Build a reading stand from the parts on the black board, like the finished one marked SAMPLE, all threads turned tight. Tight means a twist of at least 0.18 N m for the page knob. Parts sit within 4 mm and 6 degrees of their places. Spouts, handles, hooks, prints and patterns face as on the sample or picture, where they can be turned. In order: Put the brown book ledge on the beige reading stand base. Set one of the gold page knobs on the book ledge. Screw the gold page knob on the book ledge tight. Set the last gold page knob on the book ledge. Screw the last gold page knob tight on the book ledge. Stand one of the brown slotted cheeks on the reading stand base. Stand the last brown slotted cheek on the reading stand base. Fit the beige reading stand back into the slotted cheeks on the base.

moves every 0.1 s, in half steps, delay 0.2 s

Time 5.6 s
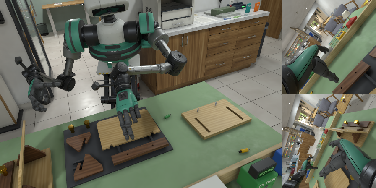C534 R401603412593504465466538414096t515488623i524605624m506606625r490540566l479539559e368647516 L479624379519595474492528596096t515512623i524395624m506394625r490460566l479461559e533605469

L524494512520480520500e505486497
L521494510515484516500e504488498
L515492507509488511500e504490498
L507494504506492505500
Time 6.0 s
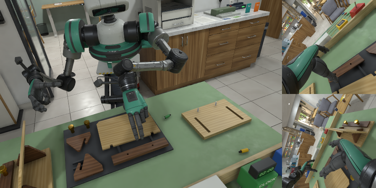C534 R401603412593504465466538414096t515488623i524605624m506606625r490540566l479539559e368647516 L483626384505600495471506596096t515512623i524395624m506394625r490460566l479461559e534601468

hold
hold
hold
R505506504498494509500t500502501i500496501m500498500 L502514501t500498500i500504501m500502500
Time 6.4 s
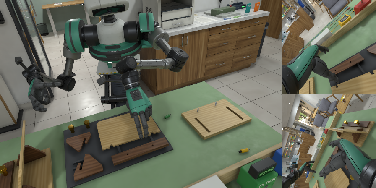C534 R401603412593504465466538414096t515488623i524605624m506606625r490540566l479539559e368647516 L485625385500600501465499594096t515512623i524395624m506394625r490460566l479461559e534600468

R508514507496490520500t500507501i500490501m500493500 L502534501t500493501i500510501m500507500
R511522509495486527500t500511501i500486501m500488500 L500560503t500489501i500514501m500512500
R512524510494482529500t500512501i500488500m500488500 L499574502499500502500t500485501i500512500m500512500
R512524510494482532500t500513500i500489500m500488500 L500582500t500487500i500511500m500512500
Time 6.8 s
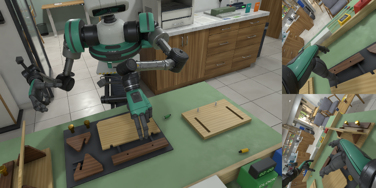C534 R401604413594510468467534412096t515490624i524601625m506604625r490540566l479539559e366646516 L485628385501600501465499594096t515510623i524399625m506396625r490460566l479461559e534602468

R512524510494482532500t500512500i500489500m500488500 L502578501t500488500i500510500m500512500
R514526512494482532500t500512500i500489500m500488500 L502560501t500494500i500505500m500511500
R514526512494482532500t500513500i500489500m500488500 L499538502t500494500i500504500m500505500e502508504
R516524512494482532500t500510500i500495500m500490500 L499518502t500496500
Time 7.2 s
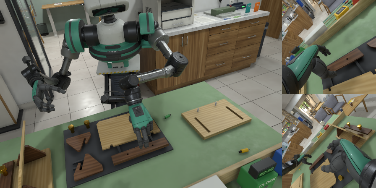C534 R404611415593530479472523407066t515506624i524585626m506588625r490540566l479539559e361644516 L485645385500600501465499594065t515493624i524415626m506412625r490460566l479461559e535609471

R516524512494482532500t500503500i500496500m500495500 Lt501485499i500508500m500505499r500499498l500500499
R516524512494482532500t500502500m500497500 Lt500499500i500501500m500501500r500500499l500500501
R516526512492482530500t500502499i500496499m500498499 L500498500l500500501
R514526512492482530500t501513498i500493499m500493498r500501498l500500498 Lr500500501
